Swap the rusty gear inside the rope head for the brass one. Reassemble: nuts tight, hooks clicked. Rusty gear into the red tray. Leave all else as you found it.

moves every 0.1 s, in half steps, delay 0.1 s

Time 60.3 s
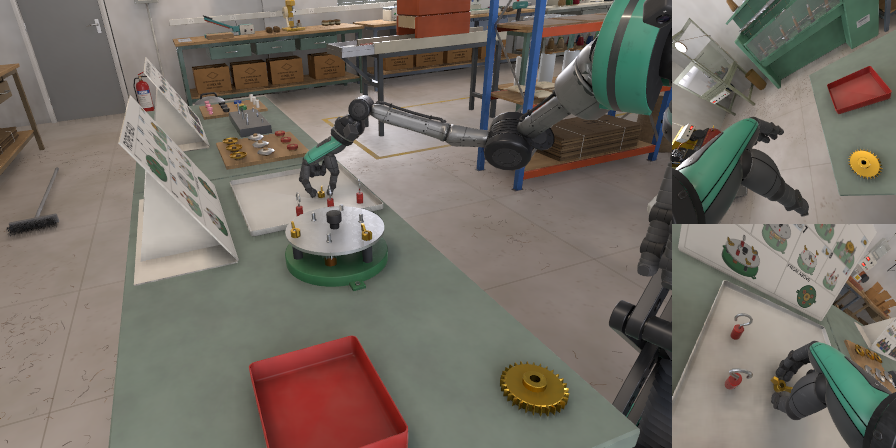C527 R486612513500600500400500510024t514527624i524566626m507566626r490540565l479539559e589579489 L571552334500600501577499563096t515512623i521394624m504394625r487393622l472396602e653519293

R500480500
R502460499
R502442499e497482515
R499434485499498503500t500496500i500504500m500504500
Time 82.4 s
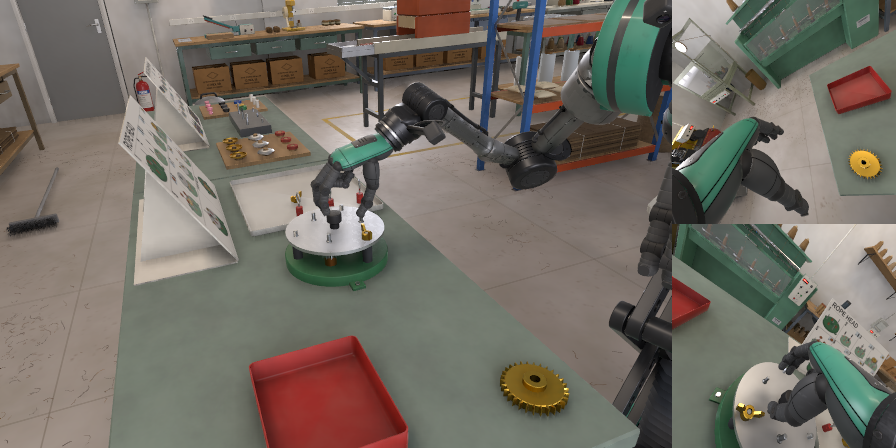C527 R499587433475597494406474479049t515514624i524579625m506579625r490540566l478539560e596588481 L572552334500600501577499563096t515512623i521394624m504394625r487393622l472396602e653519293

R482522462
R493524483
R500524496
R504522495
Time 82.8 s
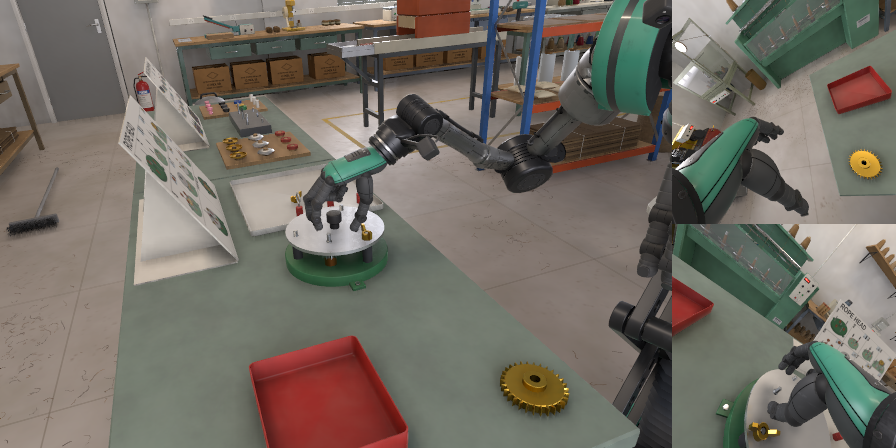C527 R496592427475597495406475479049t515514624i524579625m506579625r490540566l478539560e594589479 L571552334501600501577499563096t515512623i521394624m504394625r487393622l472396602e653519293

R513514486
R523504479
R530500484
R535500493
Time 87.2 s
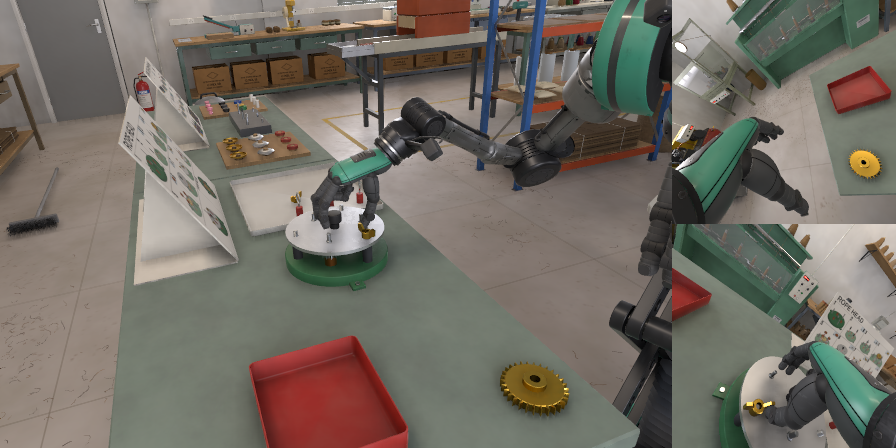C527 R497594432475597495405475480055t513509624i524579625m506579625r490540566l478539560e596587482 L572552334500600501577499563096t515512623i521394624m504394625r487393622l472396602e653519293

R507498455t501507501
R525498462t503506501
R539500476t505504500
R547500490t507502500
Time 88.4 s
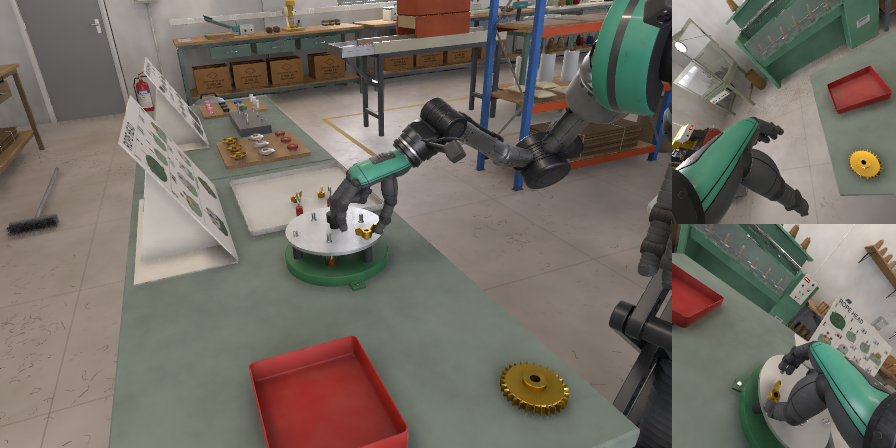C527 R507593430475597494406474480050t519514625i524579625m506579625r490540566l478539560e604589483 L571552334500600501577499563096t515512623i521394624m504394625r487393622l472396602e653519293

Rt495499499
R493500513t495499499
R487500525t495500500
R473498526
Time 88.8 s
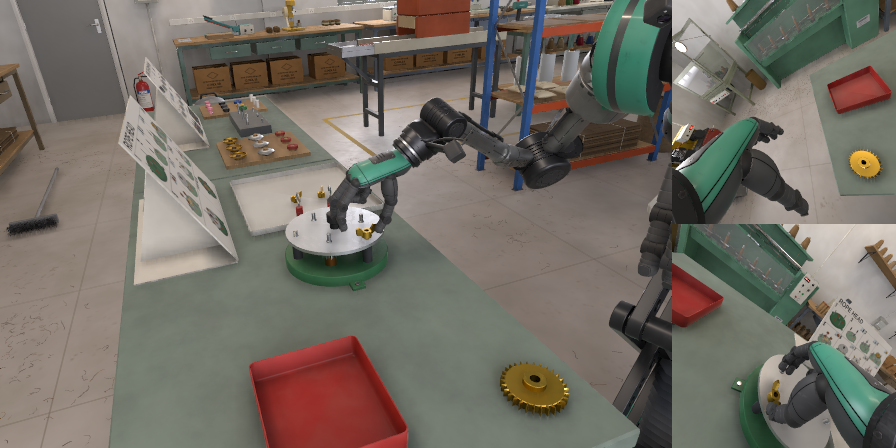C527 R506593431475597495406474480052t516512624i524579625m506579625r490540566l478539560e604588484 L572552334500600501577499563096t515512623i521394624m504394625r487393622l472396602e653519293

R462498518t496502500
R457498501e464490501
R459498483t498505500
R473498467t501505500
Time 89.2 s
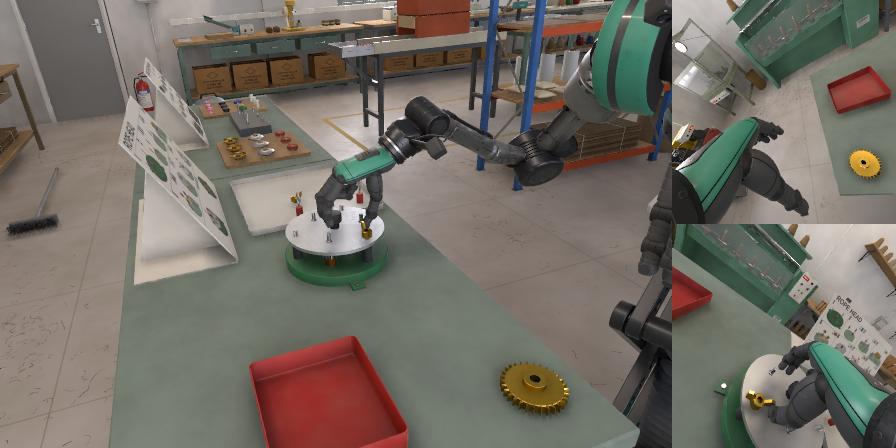C527 R499593434475597495405475479053t511511624i524579625m506579625r490540566l478539560e597587484 L572552334500600501577499563096t515512623i521394624m504394625r487393622l472396602e653519293

R487500459t503505500
R506500456t505505500
R522498461t505504500
R538498473t506502501
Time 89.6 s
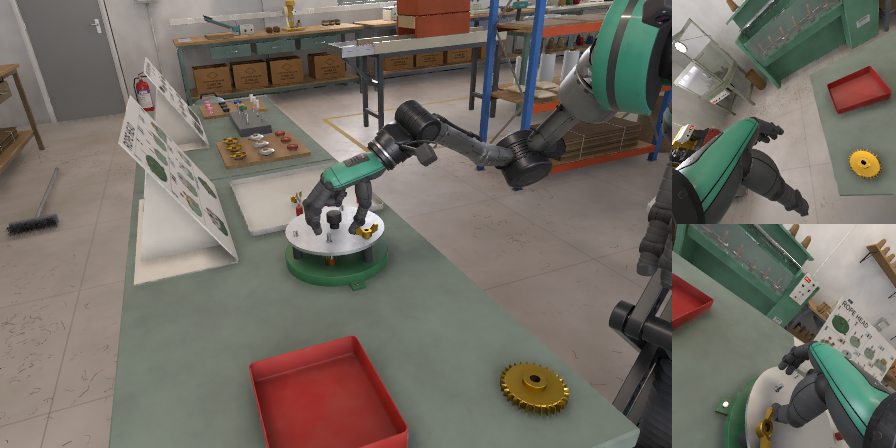C527 R496593427475597495406474479049t510515624i524579625m506579625r490540566l478539560e594587482 L571552334500600501577499563096t515512623i521394624m504394625r487393622l472396602e653519293

R546500489t506499501
R543502508t506496501
R537502526t503495500
R522500536t499497500
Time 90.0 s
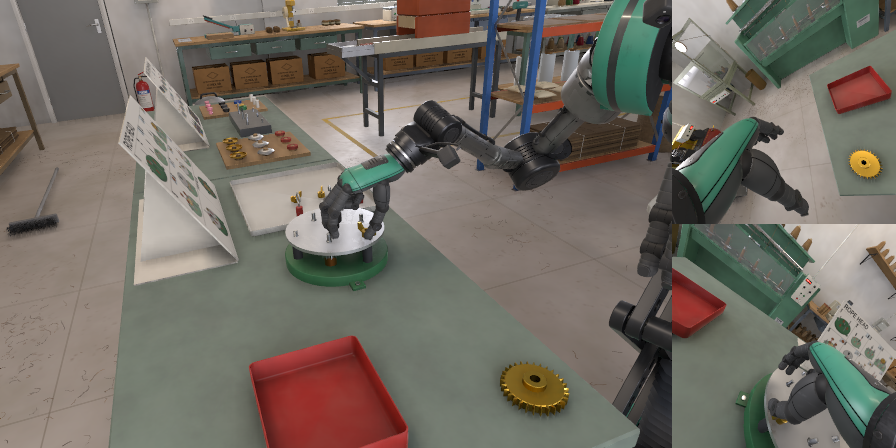C527 R504593424475597495406474479046t517517625i524579625m506579625r490540566l478539560e598588482 L571552334501600501577499563096t515512623i521394624m504394625r487393622l472396602e653519293

R505500543
R487500539t498499500
R472500533
R462498518
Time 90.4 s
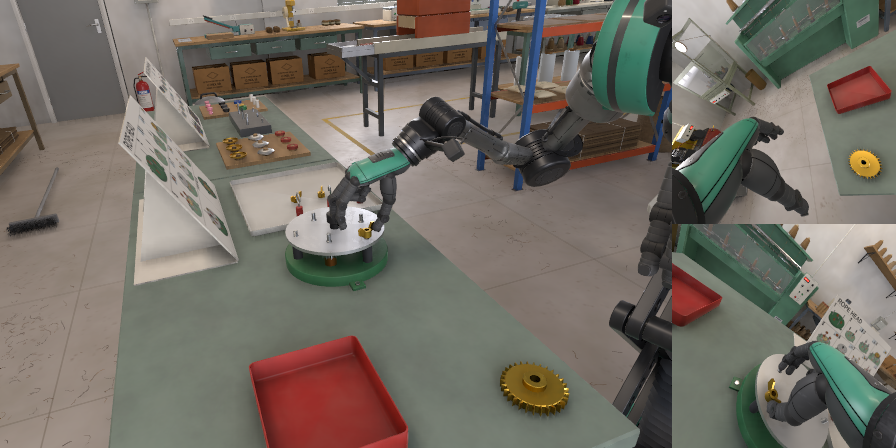C527 R505593433475597495406474479049t516514625i524579625m506579625r490540566l478539560e603587485 L572552334500600501577499563096t515512623i521394624m504394625r487393622l472396602e653519293

R458498502t499500500
R461500482
R469500469
R486498462
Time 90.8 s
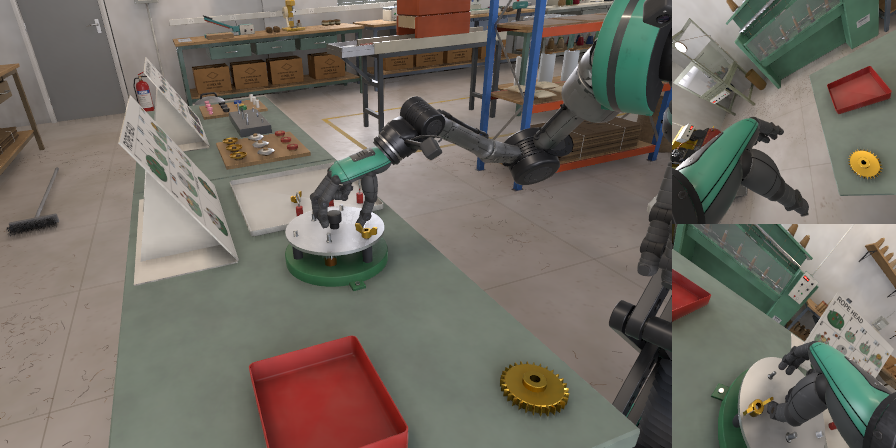C527 R497593432475597495405475479050t515514625i524579625m506579625r490540566l478539560e596587483 L571552334500600501577499563096t515512623i521394624m504394625r487393622l472396602e653519293

R505498459e484500491
R521500464
R533500473
R542500489
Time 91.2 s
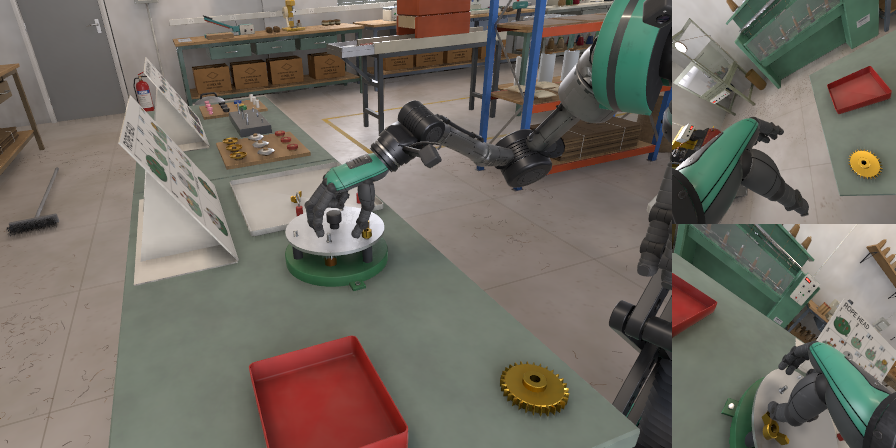C527 R498593424475597495406474479050t515514625i524579625m506579625r490540566l478539560e595587481 L571552334500600501577499563096t515512623i521394624m504394625r487393622l472396602e653519293

R542498507
R536500524
R524500537
R507500542
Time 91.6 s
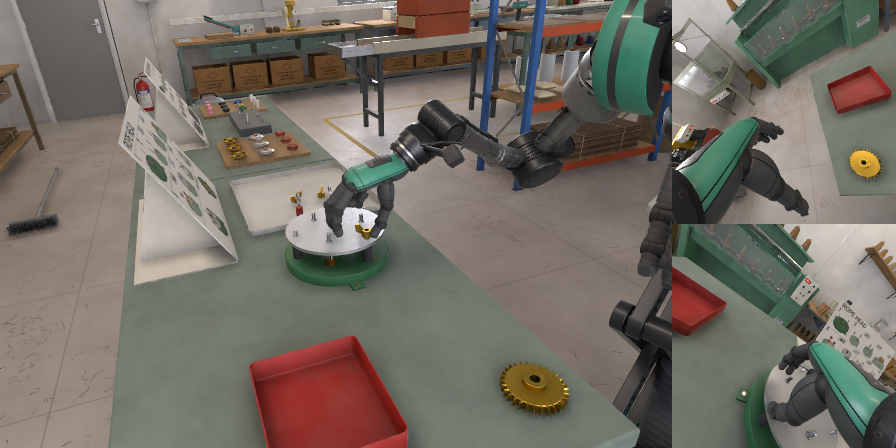C527 R506593426475597495406474480050t515514625i524579625m506579625r490540566l478539560e602588484 L572552334500600501577499563096t515512623i521394624m504394625r487393622l472396602e653519293

R491500541
R480502531
R479500516
R485500506
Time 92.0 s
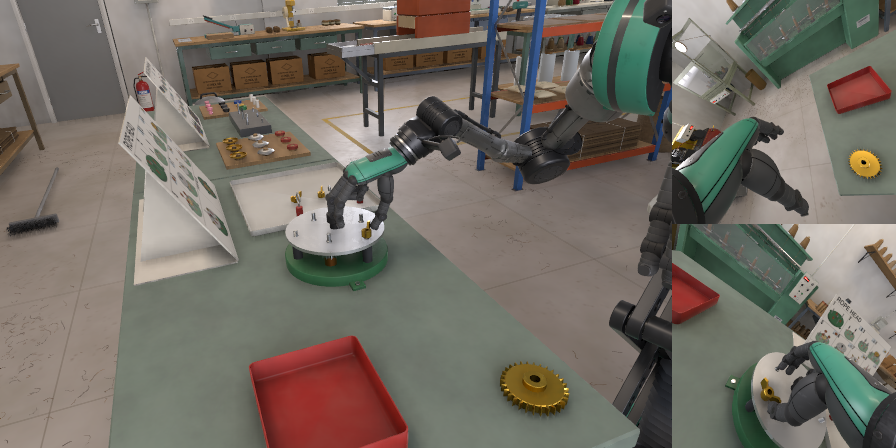C527 R504593434475597495406474479050t515514625i524579625m506579625r490540566l478539560e603587486 L572552334500600501577499563096t515512623i521394624m504394625r487393622l472396602e653519293

hold
hold
hold
R513504495502502492500t500505500i500496500m500495500
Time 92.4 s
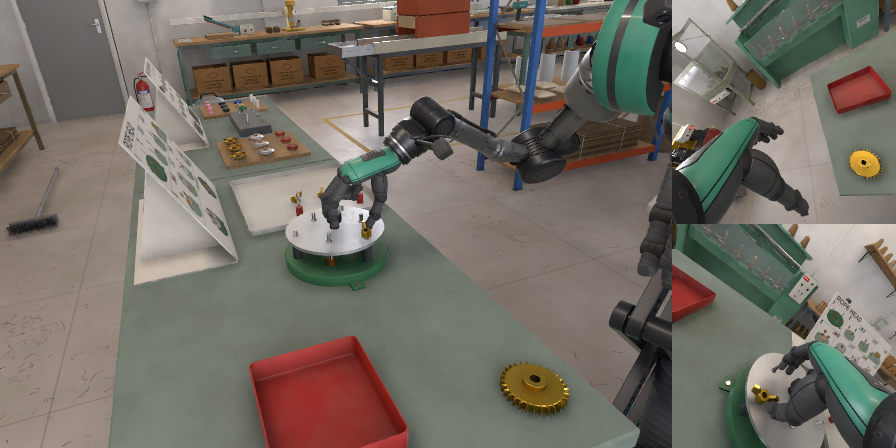C527 R503593434475597495406474479050t515514625i524579625m506579625r490540566l478539560e603587486 L572552334500600501577499563096t515512623i521394624m504394625r487393622l472396602e653519293

R524508489504504482500t500504499i500499500m500498499r500500499
R526510481505504477500t501509499i500496500m500496499r500500498l501500498
R521508480505504475500t500503500i500497500m500496500r499500500l501500500
R513506486505504475500t500503500i500496500r500500501
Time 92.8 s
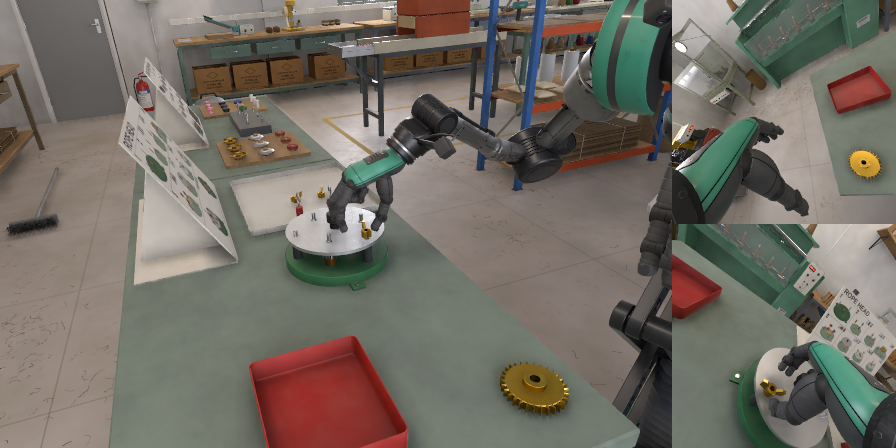C527 R508595432487599498403486481039t515521624i524576625m506575625r490540565l479539559e598586485 L572552334500600501577499563096t515512623i521394624m504394625r487393622l472396602e653519293

R506506494504504478500t500502500i500496500m500496500l500500501
R502504499503504485500t500503500i500496500m500496500
Ri500496500
R501498502i500499500m500499500
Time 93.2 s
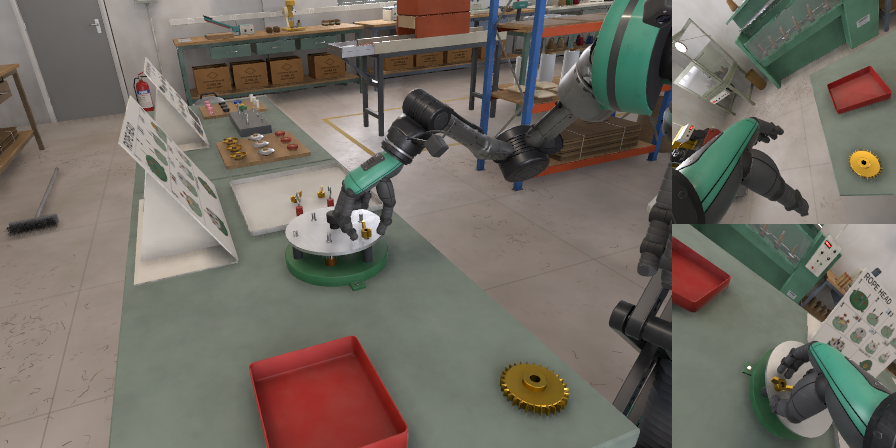C527 R509596430499600500401499484033t515523624i524571625m506570625r490540566l479539560e593585484 L571552334500600501577499563096t515512623i521394624m504394625r487393622l472396602e653519293

Rt500506499i500497500m500497499r500500498l500500498
Rt500503500i500496500m500495500r499500500l500500499
Rt500507500i500491500m500490500r500500501l500500501
Rt499509501i500490501m500490501r500500501l500500501
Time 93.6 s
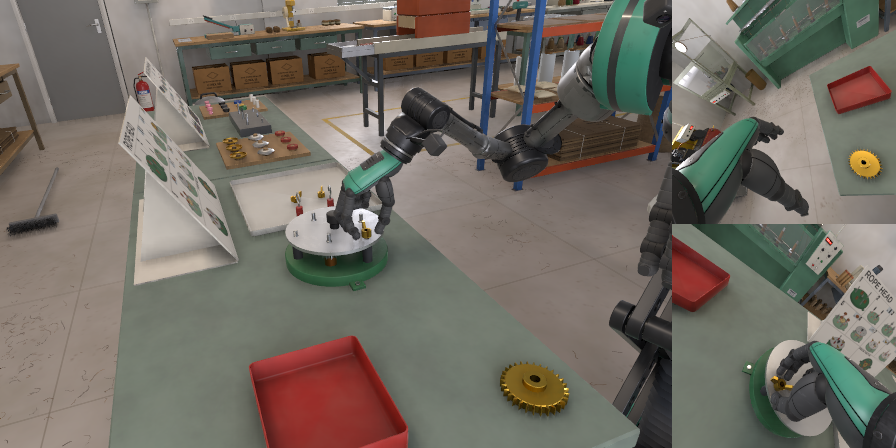C527 R509596431500600500401500484023t516528624i524566625m506566625r490540565l479539559e592585484 L572552334500600501577499563096t515512623i521394624m504394625r487393622l472396602e653519293

Rt500501500i500499500m499500500
Rt500505499i499498499m500498499r500500498l500500498
Rt501510496i499496498m500496497r500500497l501500497
Rt501510497m500494498r500500497
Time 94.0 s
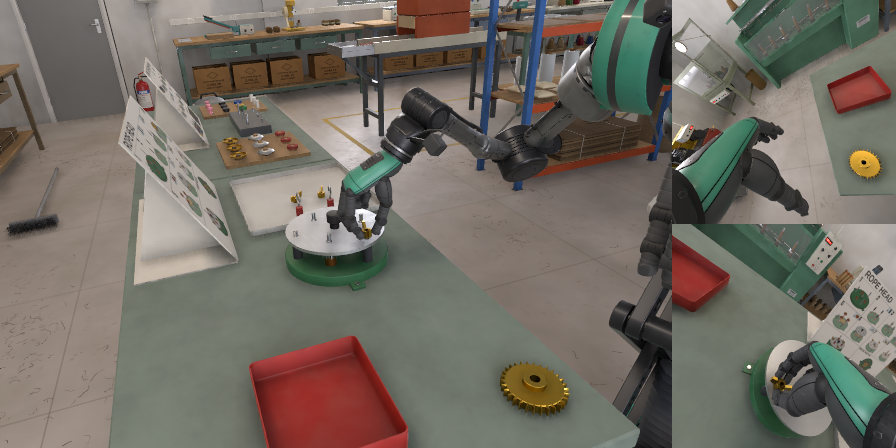C527 R509596431500600500401500484013t515533624i523561625m506561625r490540565l478539559e592585484 L572552334500600501577499563096t515512623i521394624m504394625r487393622l472396602e653519293

Rt500507498r500500497l501501497
Rt500508499i500495499r500500497
Rt500508498r500500497l501501498
Rr500500497l500500498
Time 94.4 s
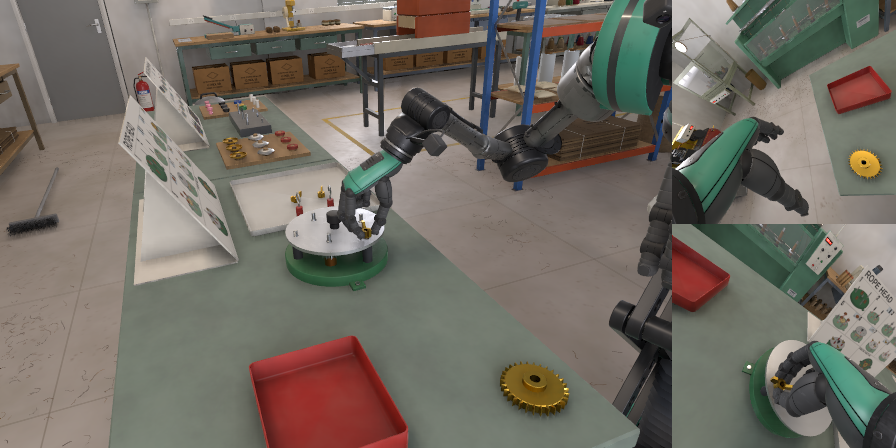C527 R509596431500600500401500484011t515534624i524560625m506559625r490540562l479540555e592585484 L571552334500600501577499563096t515512623i521394624m504394625r487393622l472396602e653519293

R500494500l500500498
R500486500i499497499r500501497l500500498
R500474500
R502464499
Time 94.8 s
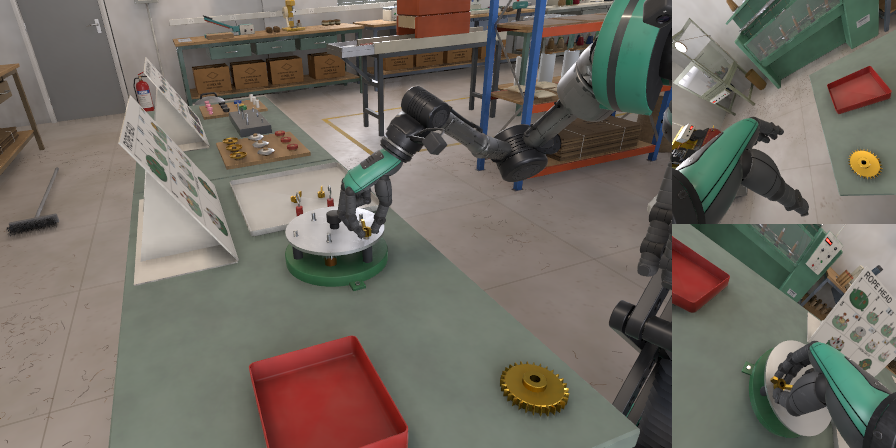C527 R509594431500600500401500484010t515534624i524559625m506560625r490541558l479540553e591584484 L571552334500600501577499563096t515512623i521394624m504394625r487393622l472396602e653519293

R498458522t501508498r500501499l500501499
R494462565500502500500
R492474598500504500500
R491486609r499501499l500501499
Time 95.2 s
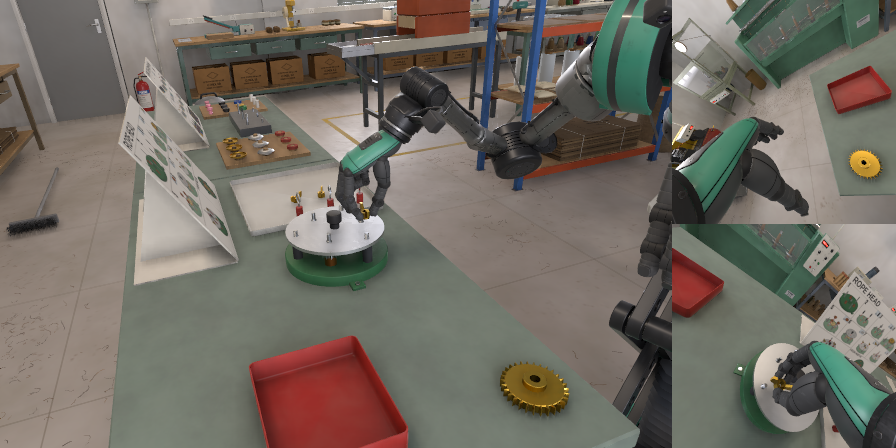C527 R509587439500600500401500485010t515534624i524559625m506560625r490542557l478541552e592583486 L571552334500600501577499563096t515512623i521394624m504394625r487393622l472396602e653519293

R489494610500502500500t501509497i499495498m500495498
R488498609502502499500t501511496m500494498r500501499
R488502609502504499500t501512496i499494498m500493498
R491506609
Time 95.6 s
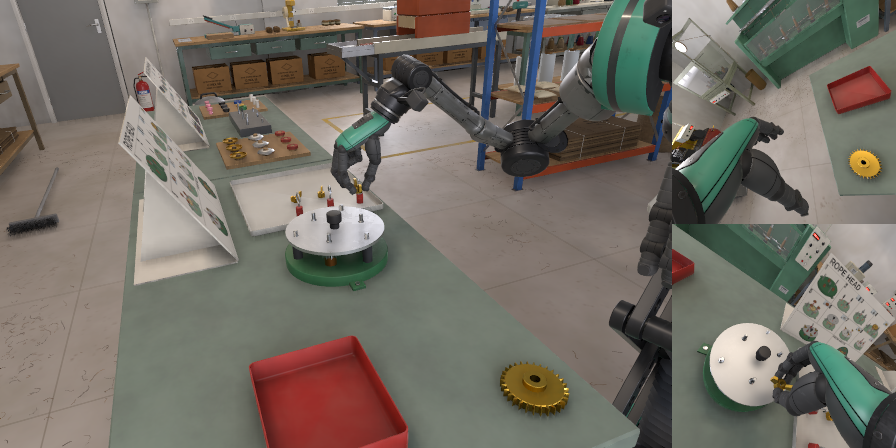C527 R506586461500600500401500487010t516534624i524559625m506560625r490542556l478542551e598583489 L572552334500600501577499563096t515512623i521394624m504394625r487393622l472396602e653519293

R491510609
R488514609501502502500m499493497e516490516
R488518609
R490522608500502500500
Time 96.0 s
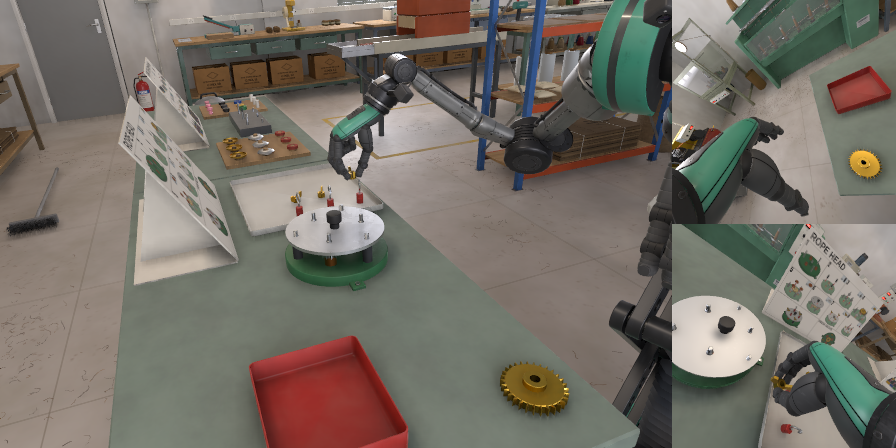C527 R505588481500600499401500488010t516535624i524559625m506559625r490543556l478542551e600582490 L572552334500600501577499563096t515512623i521394624m504394625r487393622l472396602e653519293

R491528605502504499500
R490534603
R490544599
R490558592501504502500
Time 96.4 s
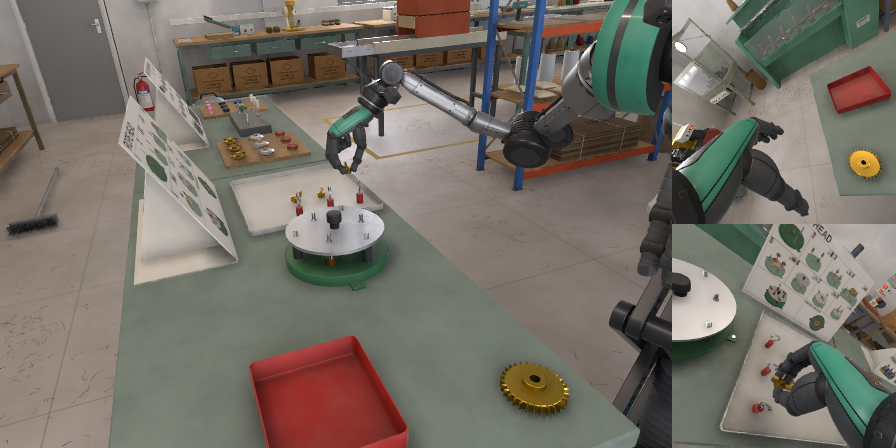C527 R503594502500600500401500490009t516535624i524559625m506559625r490543556l478542551e601580493 L571552334500600501577499563096t515512623i521394624m504394625r487393622l472396602e653519293

R493564572
R495564546
R497552524503502501500
R499538507
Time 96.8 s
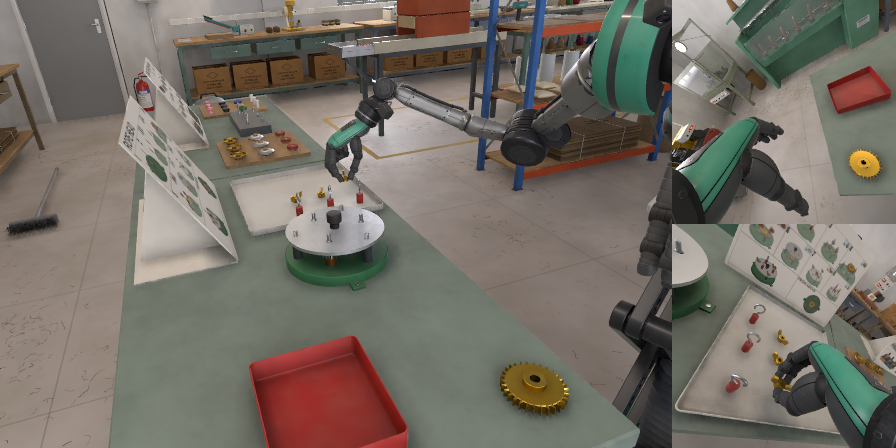C527 R501606518500600499400500491009t516535624i524559625m506559625r490543556l478542551e600579493 L571552334500600501577499563096t515512623i521394624m504394625r487393622l472396602e653519293

R500524500
R502514499t500507498i499497499m501495498
R500508500t500504499i499498500m500498499
Rt500501500i500499500m499500500
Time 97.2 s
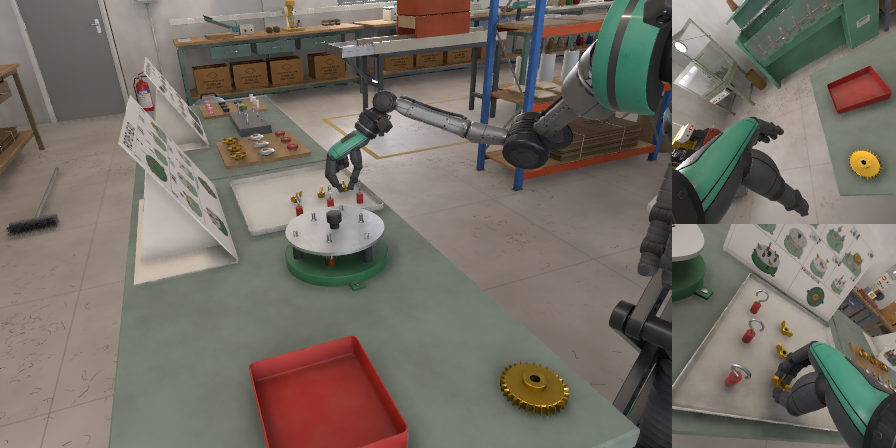C527 R501612519500600500400500492010t516534624i524559625m506559625r490543556l478542551e601581492 L571552334500600501577499563096t515512623i521394624m504394625r487393622l472396602e653519293

Rt500499500i500501500m499501500
Rt500499500i500501500m500501500
Rt500498500i500502500m500502500
Rt500498500i500503500m500503500
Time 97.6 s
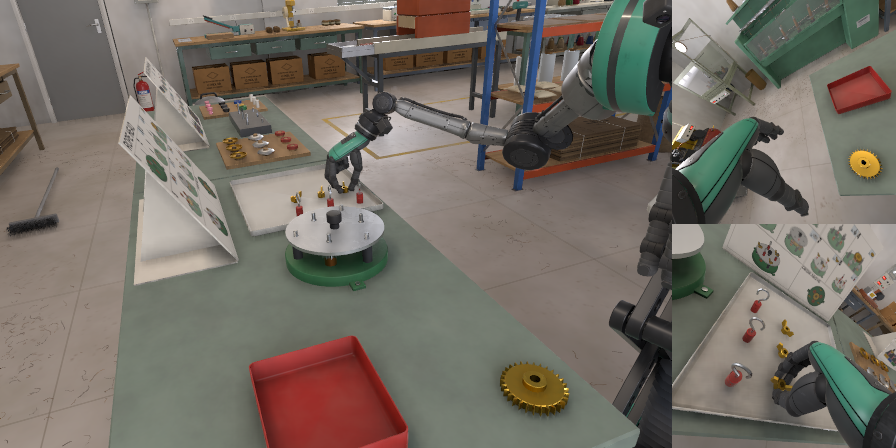C527 R501613519500600500400500492013t515532624i524560625m505561626r490543556l478542551e601581492 L571552334500600501577499563096t515512623i521394624m504394625r487393622l472396602e653519293

Rt500497500i500504500m500504500
Ri500504500m500504500r500500503l500499503
Rt500498500m501503500r500499504
Rt500498500r500498507l501498506
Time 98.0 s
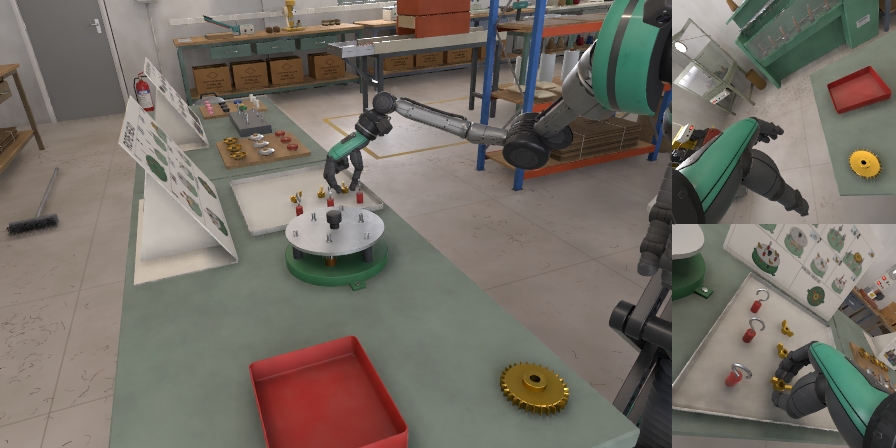C527 R501613519500600500400500492020t515530624i524564625m505565626r490543556l478542551e601581492 L571552334500600501577499563096t515512623i521394624m504394625r487393622l472396602e653519293

Ri500501500l500499503
Rr499500503l500500503
Rr500500502l500500502
Rr500500502
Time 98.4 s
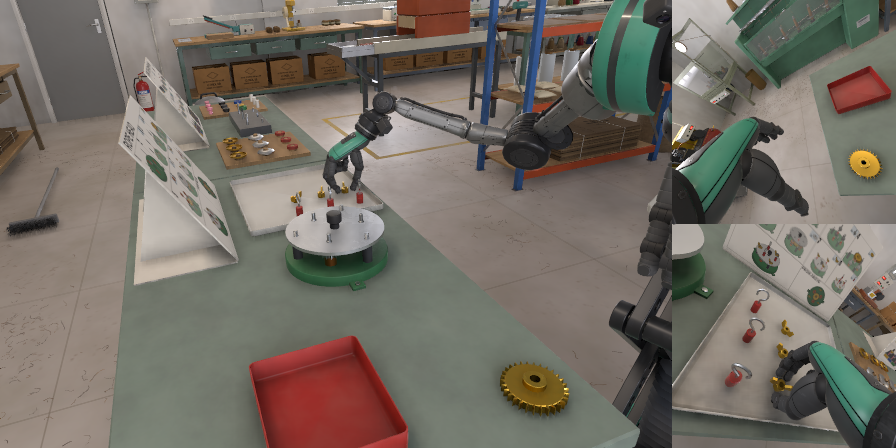C527 R501613519500600500400500492023t515528624i524566625m506566626r490541564l478540558e601581492 L571552334500600501577499563096t515512623i521394624m504394625r487393622l472396602e653519293

hold
R502490499t500497500i500502500m500502500r500500502l501500501
R502476499
R500458500t500498500
R500442500l500499501
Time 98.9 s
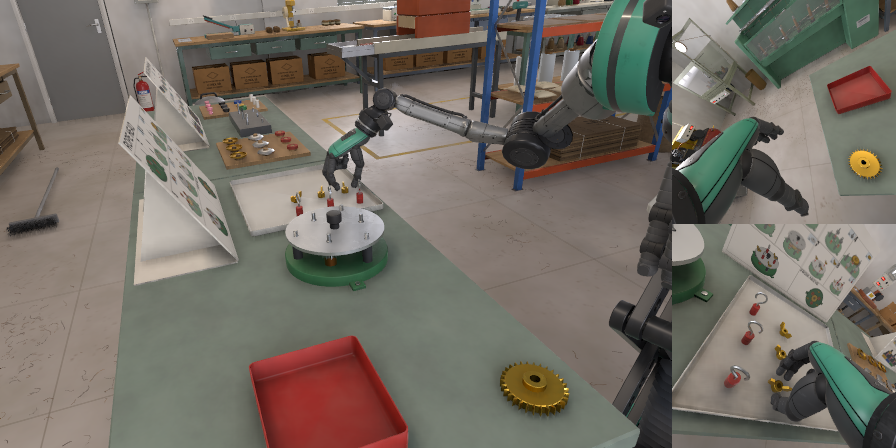C527 R501609519500600500400500492028t515525624i524568625m506568626r490541566l479540559e601580492 L571552334500600501577499563096t515512623i521394624m504394625r487393622l472396602e653519293

R499434478t500495500i500505500m500505500
R497436440t500492500i500508500m500508499
R495448412
R495458403
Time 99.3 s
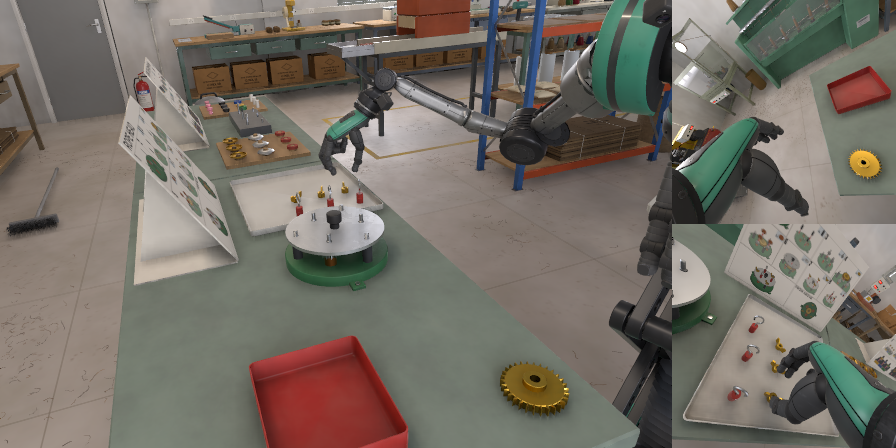C527 R500596509499600501400500492041t515519624i524575625m506575625r490541566l479539560e599579493 L572552334500600501577499563096t515512623i521394624m504394625r487393622l472396602e653519293

R496466404m500501500
R494472405
R494476405
R495478403
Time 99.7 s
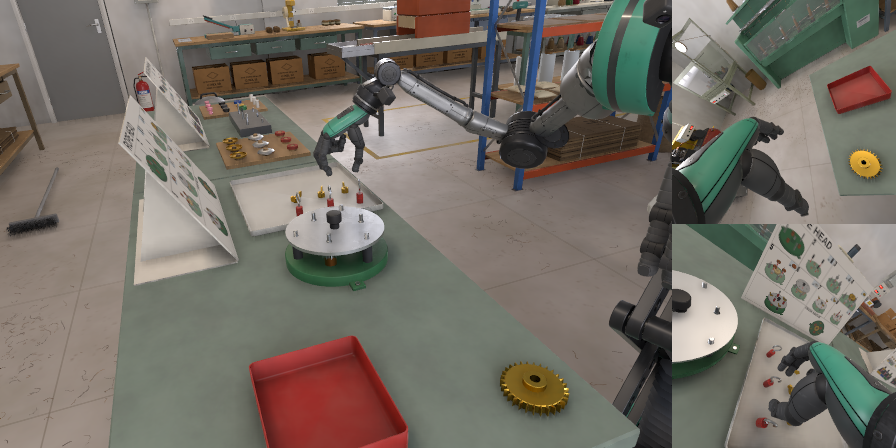C527 R499590491500600501400500492044t515517624i524576625m506576625r490541566l479539560e598580492 L571552334500600501577499563096t515512623i521394624m504394625r487393622l472396602e653519293

R495480403497498499500
R495482403
R495482403
R495484403
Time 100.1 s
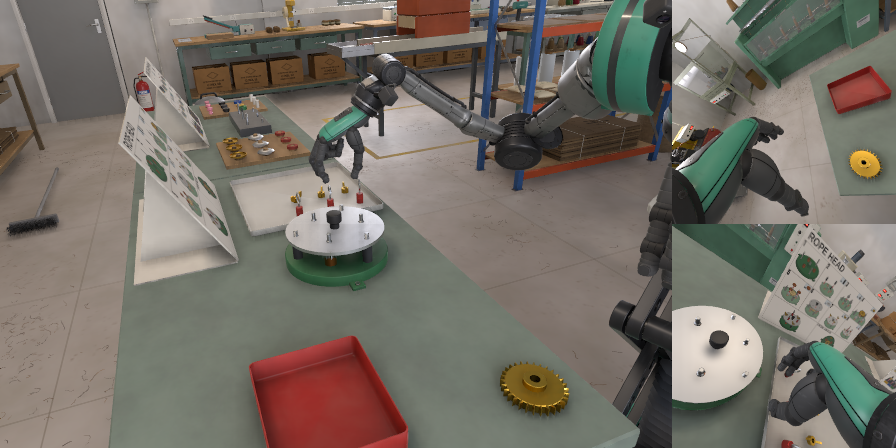C527 R498586469500600500400500492044t515517624i524576625m506576625r490541566l479539560e592580490 L571552334500600501577499563096t515512623i521394624m504394625r487393622l472396602e653519293

R495486403
R495488403
R495488407e459484492
R495490419
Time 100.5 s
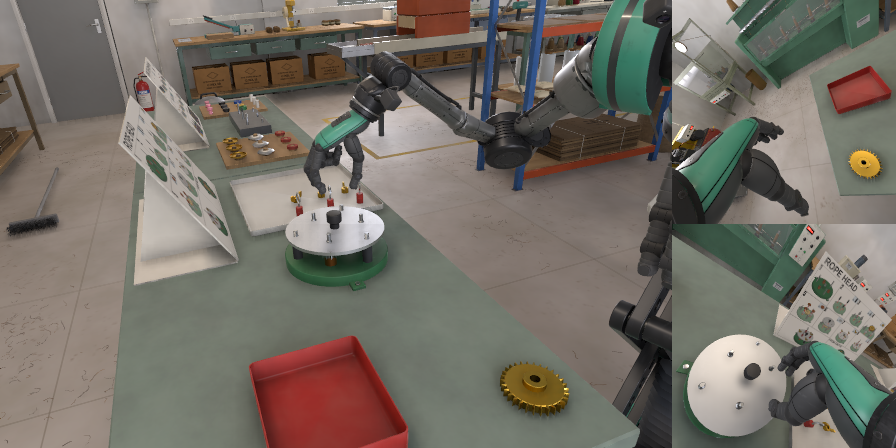C527 R497583449500600500400500492044t515517624i524576625m506576625r490541566l479539560e585578488 L571552334500600501577499563096t515512623i521394624m504394625r487393622l472396602e653519293

R495496444
R494508476
R493518499
R494516506
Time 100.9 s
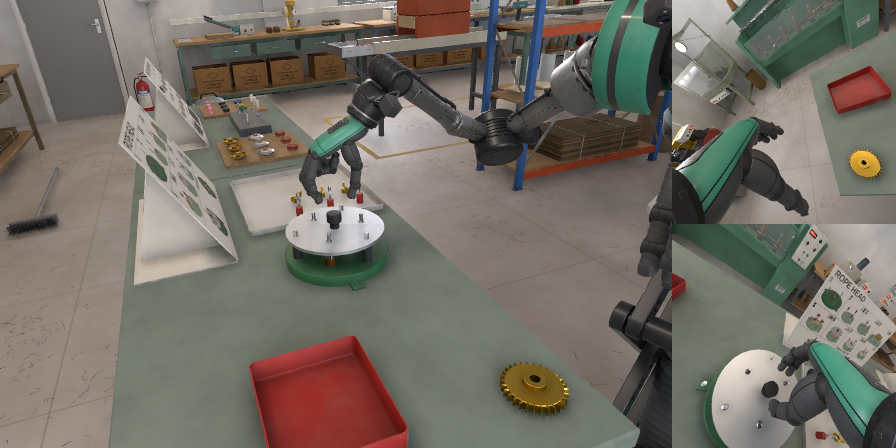C527 R496584442500600500400500492044t515517624i524576625m506576625r490541566l479539560e582576487 L571552334500600501577499563096t515512623i521394624m504394625r487393622l472396602e653519293

R496510505
hold
hold
hold
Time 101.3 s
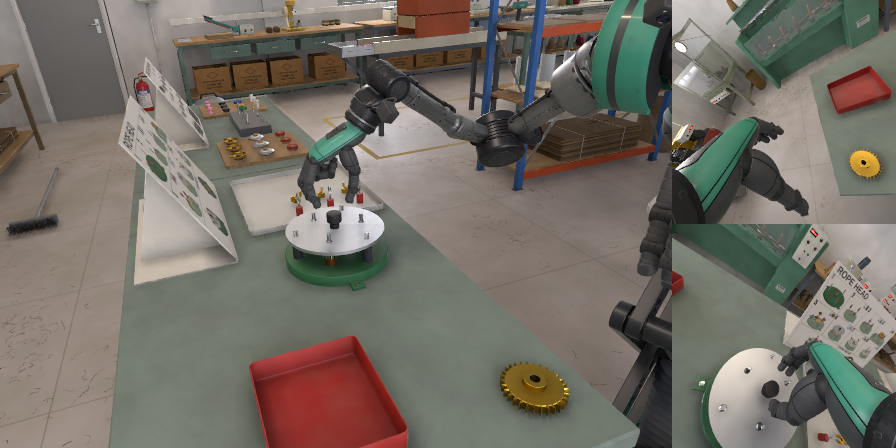C527 R495586443500600500400500491044t515517624i524576625m506576625r490541566l479539560e582577487 L571552334500600501577499563096t515512623i521394624m504394625r487393622l472396602e653519293

R500516500
R500534500
R503538501
R503528501
R500516500
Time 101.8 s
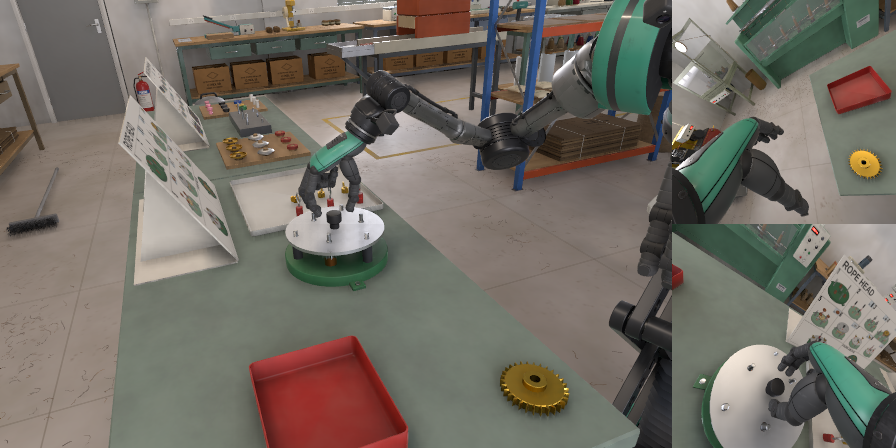C527 R495592443500600500400500491044t515517624i524576625m506576625r490541566l479539560e585579486 L571552334500600501577499563096t515512623i521394624m504394625r487393622l472396602e653519293

R500510500
hold
R500502500
hold
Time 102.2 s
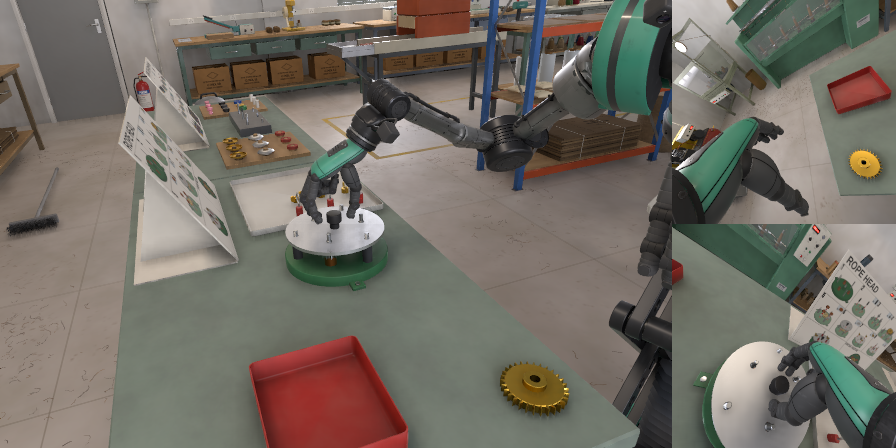C527 R495594443500600500400500491044t515517624i524576625m506576625r490541566l479539560e586580486 L571552334500600501577499563096t515512623i521394624m504394625r487393622l472396602e653519293

Rt500506500i500494500m500495500
Rt500511500i500489500m500490500
Rt500512500i500488500m500489500
Rt500510500i500489500m500489500
Rt500502500i500494500m500496500
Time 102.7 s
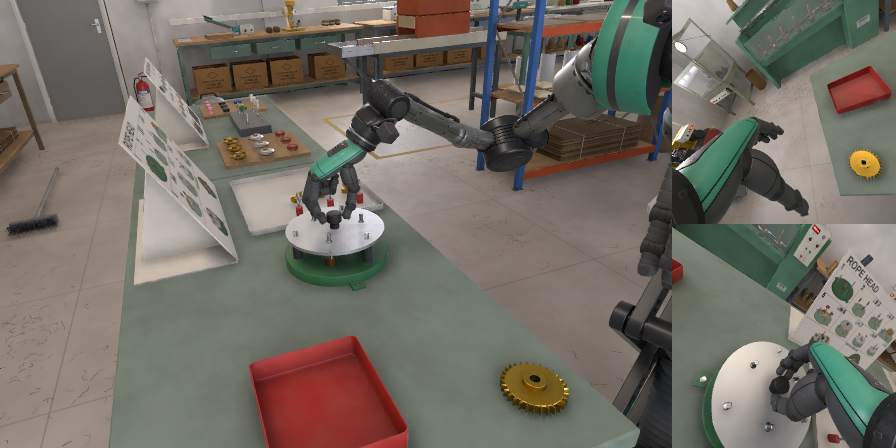C527 R495594443500600500400500491025t515527624i524566626m506567625r490541566l479539560e586580486 L571552334500600501577499563096t515512623i521394624m504394625r487393622l472396602e653519293

Rt501503499i499497499m500499499
Rt501512496i498494497m500496497r500500498l500501498
Rt502521493i498490496m500492496r500500497l501500497
Rt502522492i498489496m500491496r500500497l501500497
Rt502522493i498488496m499490497r500500497l501501497
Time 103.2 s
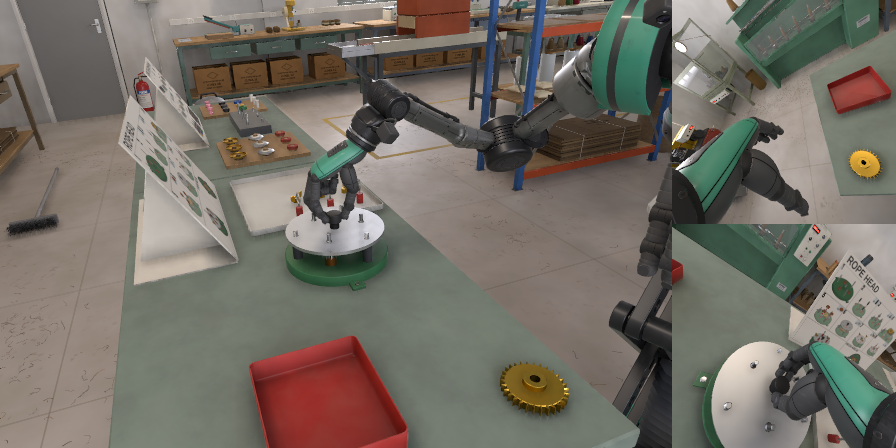C527 R495594443500600500400500491020t515529624i524563625m506564624r490541564l479539557e586580486 L571552334500600501577499563096t515512623i521394624m504394625r487393622l472396602e653519293

Rr500500497l501500498
Rr500500497l500500498
Rt503521493r500500497l500500498
R500494500
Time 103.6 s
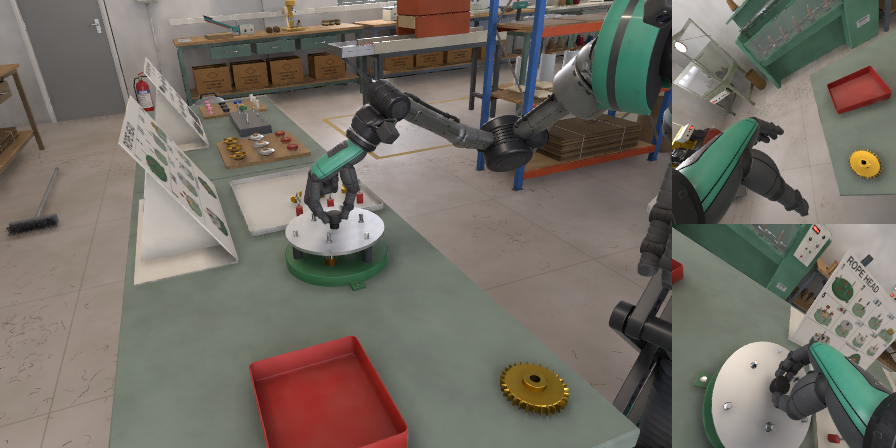C527 R495594443500600500400500491020t514529624i524563625m506564625r490540561l479540554e586580486 L571552334500600501577499563096t515512623i521394624m504394625r487393622l472396602e653519293

R500484500r500501497l500501498
R500466500
R501448502
R512438484500494500500r499501498l500501499
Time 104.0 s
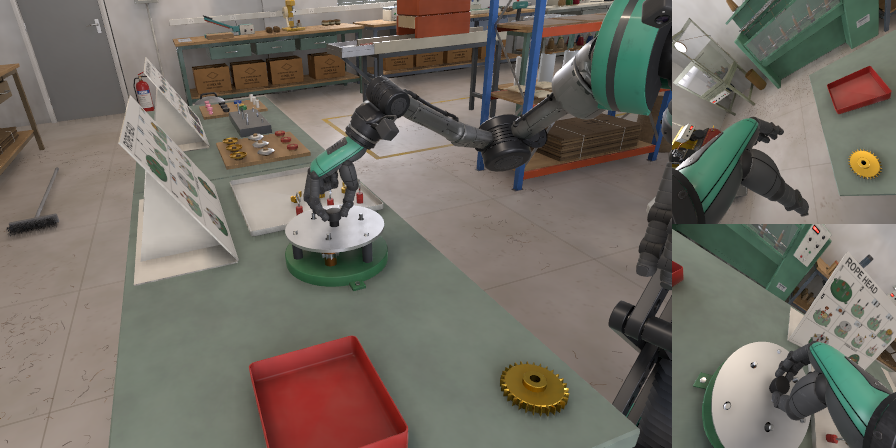C527 R495591443500600500400500491020t515529624i524563625m505564625r490541558l479540552e584579486 L571552334501600501577499563096t515512623i521394624m504394625r487393622l472396602e653519293

R531442452500482500500
R548460421500474500500
R558482405500474500500
R562504400500478500500e491500491
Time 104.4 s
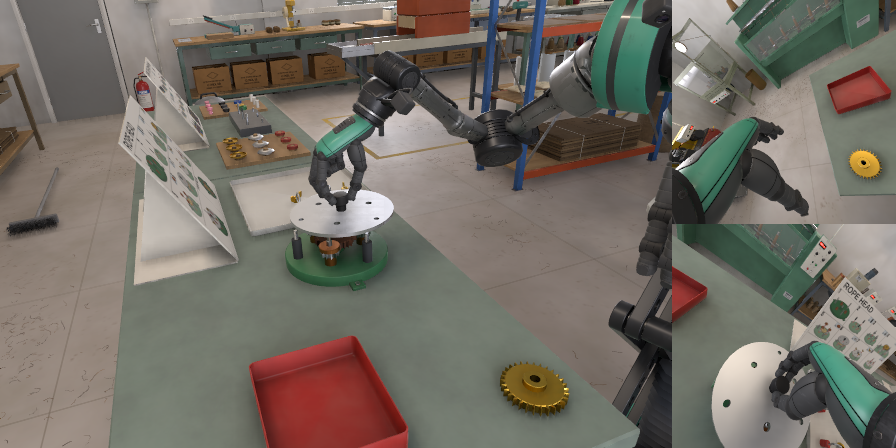C527 R500581434500600500402500481019t515529624i524563625m505564625r490542556l478541551e580576486 L571552334501600501577499563096t515512623i521394624m504394625r487393622l472396602e653519293

R562516400500482500500e490502490
R561526403499482498500e491506484
R560534404499482498500e491510480
R555546409497482499500
